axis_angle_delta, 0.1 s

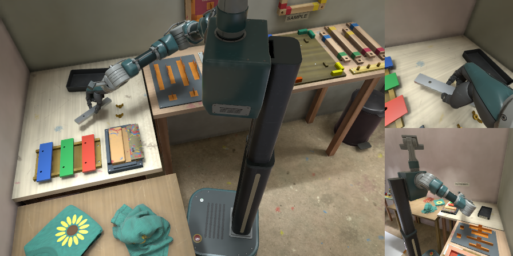R 593 -140 69, 21 33 -92, 84 -54 -1, 11, tips 15 29 124, 15 65 125, 7 45 63, -10 43 56, -22 41 51. Base. Camera 60 687 1005, 9 -63 -77, -99 -12 -1

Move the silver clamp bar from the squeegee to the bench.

position: 0.3 -0.1 -2.4; rotation: -0.38 0.13 -0.91 1.0; gripper: 0.0; thumb: 0.2 2.1 -0.7; index: 0.4 -2.2 -0.8; middle: 0.0 0.0 0.0; ring: 0.0 -0.1 0.0; little: 0.0 0.0 0.0
base: 0.0 0.0 0.0
